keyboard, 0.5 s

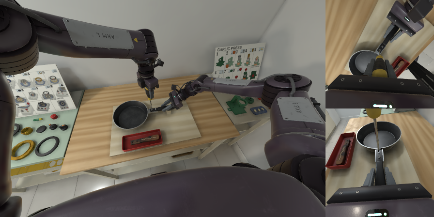R 6 561 423, -75 64 -15, -20 0 98, 28. L -71 423 409, 1 100 0, 64 0 -77, 29. Base. Camera 632, 0 80 60, 100 0 0

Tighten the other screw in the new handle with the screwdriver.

R> x28 L> r9 q1 x29
